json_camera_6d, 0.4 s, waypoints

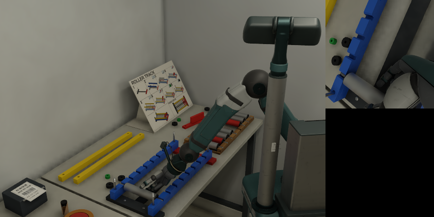R -72 312 1500, -85 49 -18, 11 50 86, 25, tips 16 19 124, 15 74 125, 6 44 73. Base. Camera 955, -2 -91 -41
{"arm": {"position": [-0.072, 0.312, 1.500], "rotation": [-0.511, -0.709, 0.486, 0.115, 0.504, 0.856], "gripper": 0.025, "thumb": [0.016, 0.019, 0.124], "index": [0.015, 0.074, 0.125], "middle": [0.006, 0.044, 0.073]}, "base": [0.000, 0.000, 0.000]}

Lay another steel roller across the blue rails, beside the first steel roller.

{"arm": {"position": [0.021, 0.218, 1.578], "rotation": [-0.456, -0.768, 0.450, 0.198, 0.406, 0.892], "gripper": 0.025, "thumb": [0.016, 0.019, 0.124], "index": [0.015, 0.074, 0.125], "middle": [0.006, 0.044, 0.074]}, "base": [0.000, 0.000, 0.000]}
